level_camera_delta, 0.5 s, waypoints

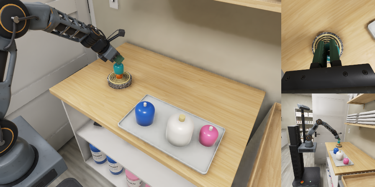R -102 499 797, 55 77 32, 51 -1 -86, 11. Camera 648, 0 67 74, 100 0 0

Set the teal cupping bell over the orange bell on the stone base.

R497540520500500500489
